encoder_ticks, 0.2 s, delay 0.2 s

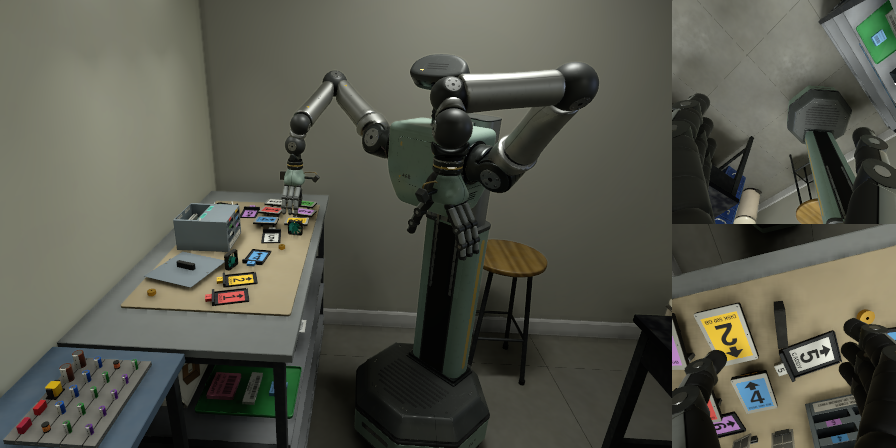R joints 21 123 -34 137 -57 14 88, 302 -453 127, 6 4 -100, 79 61 7, 109, tips 0 -65 146, 23 62 147, 0 62 147, -23 62 147. L joints -24 142 34 100 -79 45 -139, 495 342 330, 0 0 -100, 0 -100 0, 126, tips 0 76 145, 23 -74 147, 0 -74 147, -23 -74 147. Torso joints 692. Base. Camera 1235 842 718, -61 -69 -39, -75 66 2
2285,3446,1663,3602,1400,2209,3049,109,0,-65,146,23,62,147,0,62,147,-23,62,147,1775,3661,2439,3184,1153,2558,469,126,0,76,145,23,-74,147,0,-74,147,-23,-74,147,692,0,0,2048

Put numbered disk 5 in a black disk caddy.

2257,3405,1635,3595,1415,2149,3038,83,0,-54,145,23,44,146,0,44,146,-23,44,146,1776,3660,2439,3185,1152,2557,470,126,0,76,145,23,-74,147,0,-74,147,-23,-74,147,692,0,0,2048
